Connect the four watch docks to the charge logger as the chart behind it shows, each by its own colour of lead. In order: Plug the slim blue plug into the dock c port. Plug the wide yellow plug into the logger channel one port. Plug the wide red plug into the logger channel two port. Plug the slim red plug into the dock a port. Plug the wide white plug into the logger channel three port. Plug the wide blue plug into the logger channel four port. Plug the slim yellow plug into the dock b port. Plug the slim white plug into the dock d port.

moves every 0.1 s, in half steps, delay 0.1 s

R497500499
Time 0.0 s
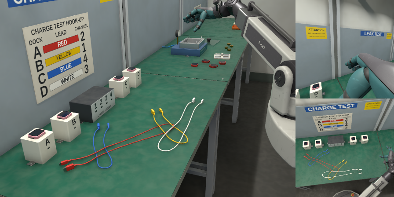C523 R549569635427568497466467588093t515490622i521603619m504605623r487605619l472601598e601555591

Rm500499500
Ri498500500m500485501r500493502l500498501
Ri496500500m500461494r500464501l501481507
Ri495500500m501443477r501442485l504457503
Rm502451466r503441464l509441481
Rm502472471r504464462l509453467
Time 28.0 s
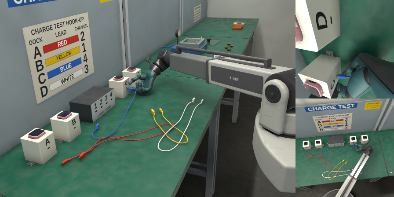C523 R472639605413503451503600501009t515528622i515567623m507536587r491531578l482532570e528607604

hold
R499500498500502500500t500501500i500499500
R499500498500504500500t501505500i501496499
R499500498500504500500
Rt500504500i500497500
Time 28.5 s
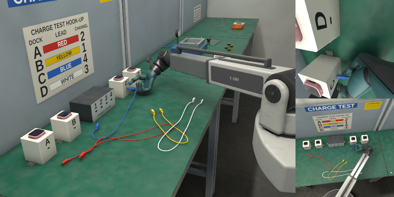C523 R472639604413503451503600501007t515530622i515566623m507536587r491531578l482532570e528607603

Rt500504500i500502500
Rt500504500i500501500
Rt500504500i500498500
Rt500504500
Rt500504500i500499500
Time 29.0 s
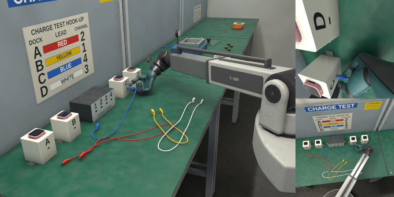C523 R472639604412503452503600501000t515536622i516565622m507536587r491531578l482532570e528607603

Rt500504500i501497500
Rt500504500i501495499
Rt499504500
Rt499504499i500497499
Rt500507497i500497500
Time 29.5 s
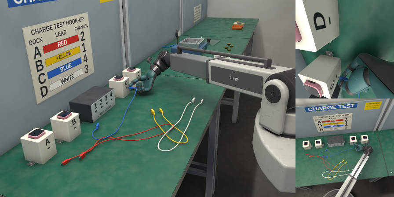C523 R472639604412503452503600501000t515539623i516560622m506537587r491531578l482532570e528607603

Rt502517491i502486496m500498496r500499496l501500498
Rt503525486i504476491l501499496
Rt503526486i505474490m500498496r500499496l502499496
Rm500498496r500499496l502500496
Rm500498496r500499496l501500496
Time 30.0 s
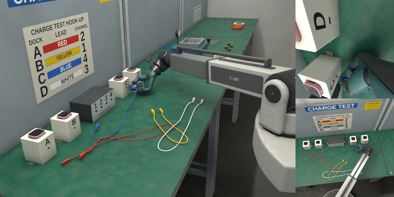C523 R472639604412503452503600501000t516542621i517559622m506537585r491530575l483531566e528607603

Ri505475490m500498496r500499496l501499496
Rm500498496r500499496l500499496
Rm500498496r500499496l500500496
Rm501499496r500499496
Rm501499496r500499496l500501498
Rm500499496r500500496
R497500499
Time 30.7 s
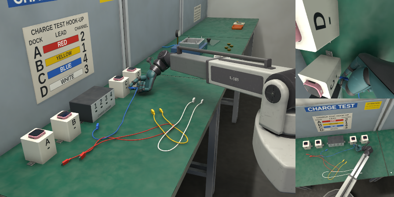C523 R472639604412503452503600501000t515542621i516558622m507535580r492528567l483531558e528607603

Rm500499496r500500497
hold
Rm501499496r500501497
Rm500499496
R496500498
R495498499497502499500t504525487m500499496
R495498499497504499500
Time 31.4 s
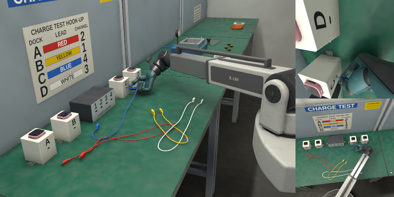C523 R472639604412503452503600501000t515542621i516558622m507534573r492529564l483531557e528607603

R495500499502504496500
R496500500506504494500
R497496502507502496500
R494496501
R493498500500500500500
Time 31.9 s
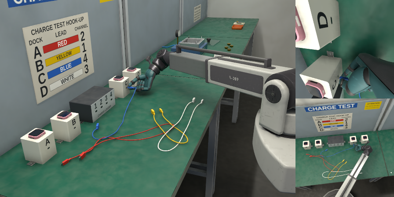C523 R471638605411507455505600504000t515542621i516558622m507533571r492529564l483531557e527606601

R495500499495500503500
R493502500491500505500
R493502500490500503500
R491502501494500501500
R489500501
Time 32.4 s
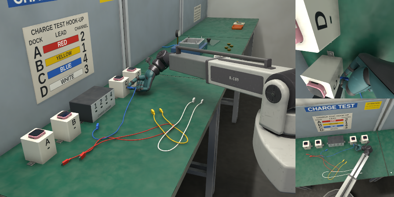C523 R470639605411502454503600498000t514542621i516558622m507533571r492529564l483531557e527607603

R489498501504500500500
R488496500508500498500t508524487i505474489m500499499
hold
hold
hold
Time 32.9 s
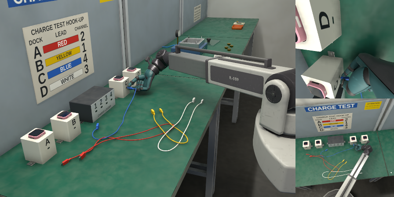C523 R470639605411504454505600501000t512543620i516559622m507533570r492529564l483531557e526606602

R495498499t509522489
R496500498
R498500497
R499500498
R499502498
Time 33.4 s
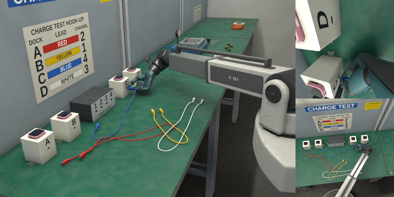C523 R470639605411504454504600501000t514542621i516558622m507533570r492529564l483531557e526606602

R501502497t507524487
hold
hold
hold
hold
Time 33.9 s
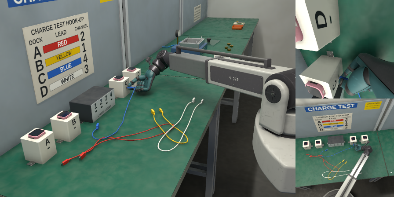C523 R471639605411504454504600501000t517542621i516558621m507532570r492529564l483531557e527607602

R502500499
R503500498
R505500497t503524487
R507500496
R509500495
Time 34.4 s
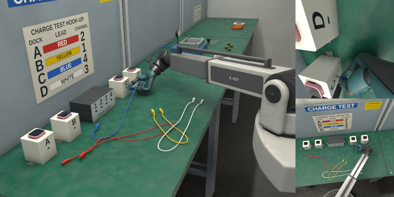C523 R472639604411504454504600501000t517542621i516558621m507532570r492529564l483531557e528607601

R510498494
R512496493
R512492493
hold
hold
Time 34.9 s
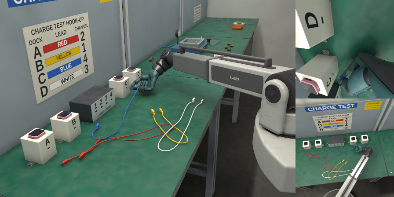C523 R475638603411504454504600501000t517542621i516558621m507532570r492529564l483531557e531606600

hold
R501500497t502524487
R505500497
R507500496
R507500496
R509500495
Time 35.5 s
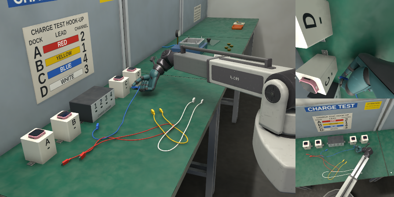C523 R476638602411504454504600501000t516542621i516558621m507532570r492529564l483531557e532606599

R510500494
R510496494
R510492494
R506494494
hold
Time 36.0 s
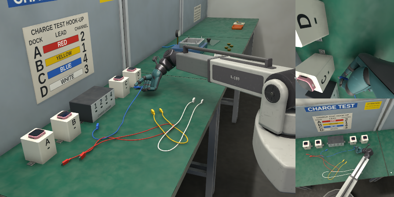C523 R480637601411504455504600501000t516542621i516558621m507532570r492529564l483531557e535605598

hold
hold
R514500492501500497500
R529498486501502495500
R527494487509508488500t502524488i505474489
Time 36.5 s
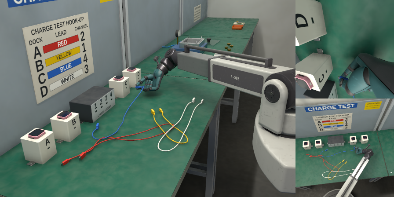C523 R482637600411506455505600501000t516542621i516558621m507532570r492529564l483531557e536604597

R517494490516512479500
R510492490520514475500
R508492491522514474500
R508494491525514474500
R507492492526512476500
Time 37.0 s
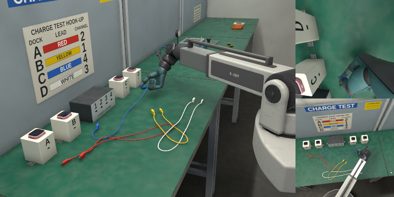C523 R487636598410530468526595516000t516542622i516558621m507532570r492529564l483531557e538595585

R506494490526512476500
R506496490528510477500
R507498489530508476500
R507498489530508476500
R508498491528506477500
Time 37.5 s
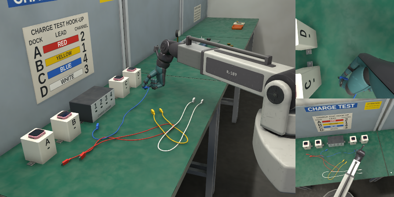C523 R490636596417555488548580536000t516542622i516558621m507532570r492529564l483531557e533588569

R507500489528504477500
R507502489530504476500
R507504489530502476500
R507508489528500477500
R507508489528500477500
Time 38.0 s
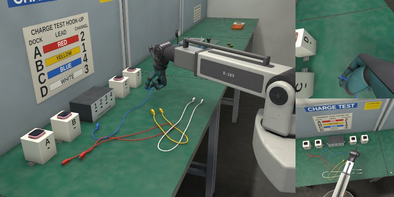C523 R493636594431572508564555553000t516542622i516558621m507532570r492529564l483531557e527587554

R509508488530502476500
R509510488530502476500
R509514488528500477500
R508514491528500477500
R508516491531502478500
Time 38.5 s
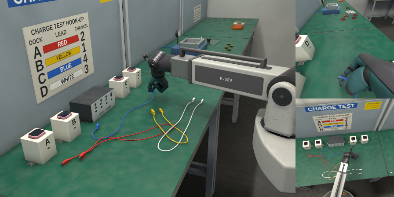C523 R497639592448581529573524564000t516542622i516558621m507532570r492529564l483531557e522593540

R507516489532502479500
R507518489530502483500
R507520492525500488500
R504524495517500493500
R503528498507500496500
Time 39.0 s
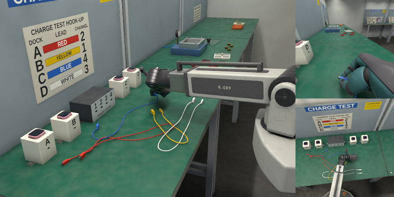C523 R500644590461577550575495566000t516542622i516558621m507532570r492529564l483531557e519605529

R500520500
hold
hold
hold
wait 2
R497500499503500501500t501512495i502486496r500500499
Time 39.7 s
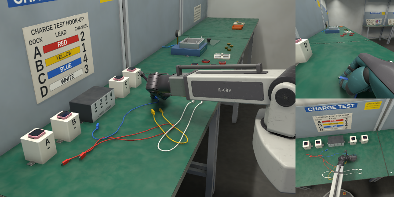C523 R500647590462577551575493566000t516542622i516558621m507532570r492529564l483531557e519609528

R499500498504500502500t500501500i500501500r500500501l500501500
Rt500499500r499500500l499500500
Rr500500499l500499500
Rt500499500i500499500r500500499l501500500
Ri500501500l501500500
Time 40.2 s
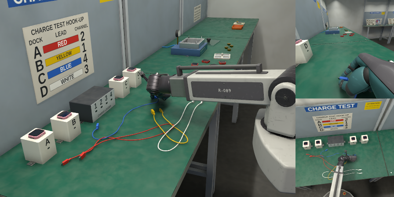C523 R500647590461575553575493566000t515540622i516560622m507532570r492529564l482531556e520609528

Rt500495500i499504501m500500501r500500501l500500501
Rt500488499i499509501m500500503r500501507l500499505
Rt500489500m500502511r500501506l500500509
Rm500501508l500501510
Ri500501500m500500508r499501503l500500506
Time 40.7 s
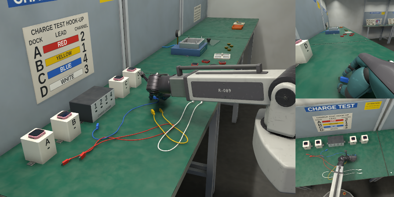C523 R500647590461575553575493566007t515529622i515569623m507533577r492530570l482531563e520609528

R499498498t499500500i500497500m500501506r499501503l500500504
R506486490r499501503l501501504
R512472481t500501500r500501503l501501502
R514466476494506497500m499502503r500501503l501501502
R512468472487510494500l501501502
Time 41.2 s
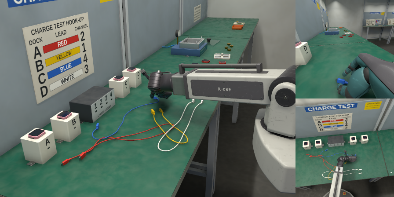C523 R502643587461576552576493565007t515529622i515566623m507534584r492531576l482531569e521607525

R507476480483512491500r500500502
R500488488481512490500
R496500498484508493500
R495510503491504496500
R495508503496502498500
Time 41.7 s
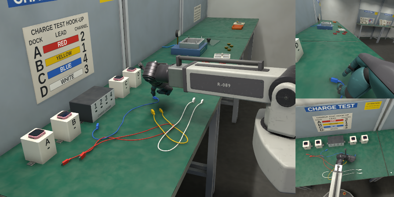C523 R504639582471585544581497559007t515529622i515566623m506536587r492532578l482532571e518598526

hold
hold
R502510515492490507500
R504518528487480514500
R500520523493484511500
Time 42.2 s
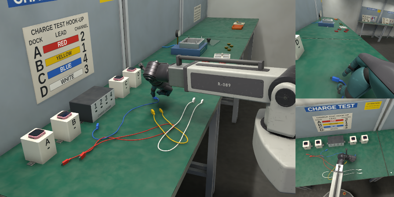C523 R504642585467586539578502562007t515529622i515566623m506536587r492532578l482532571e518598529

R494520513
R491518508
R492514507
R496510505
R498506504
